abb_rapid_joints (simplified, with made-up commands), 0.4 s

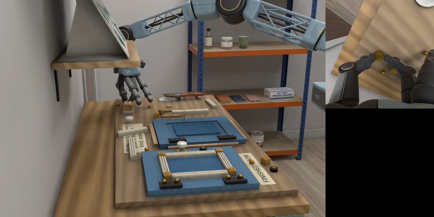R joints 34 66 27 48 -26 70 -143, 893 -375 42, 1 0 -100, -64 77 -1, 22, tips 0 -24 176, 30 125 157, 0 21 178, -30 125 157. Torso joints 529. Base. Camera 743 1292 507, 0 -95 -30, -100 1 -1
MoveAbsJ [34.5,66.0,26.8,48.2,-26.0,69.8,-143.4], v10, fine, tool0;
g_MoveTo 21.8;
Set_thumb [0.0,-23.8,175.8];
Set_index [30.3,124.9,156.9];
Set_middle [0.0,21.3,178.2];
Set_ring [-30.3,124.7,156.6];
Set_torso [528.7];
Set_base [0.0,0.0,0.0];

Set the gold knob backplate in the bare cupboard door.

MoveAbsJ [34.6,65.6,26.8,48.9,-25.9,69.5,-143.3], v10, fine, tool0;
g_MoveTo 11.6;
Set_thumb [0.0,-18.8,175.8];
Set_index [30.3,124.9,157.1];
Set_middle [0.0,16.3,178.1];
Set_ring [-30.3,124.5,156.7];
Set_base [-0.1,0.0,0.0];
